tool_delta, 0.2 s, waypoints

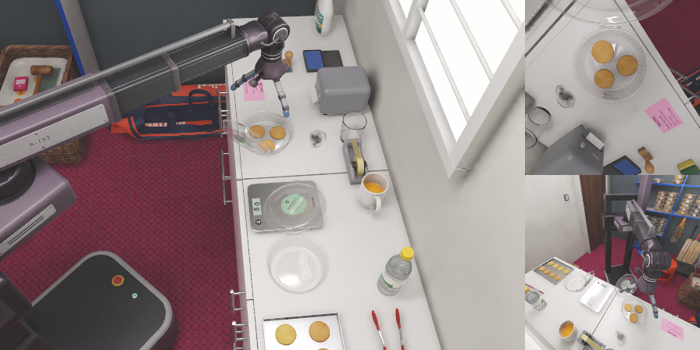R 59 1125 1096, 1 100 0, -44 0 90, 142, tips 0 -109 127, 96 55 129, -96 55 129. Camera 1337, 3 82 57, 100 -3 0

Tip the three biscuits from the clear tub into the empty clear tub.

R500500528t500500500i500500500m500500500
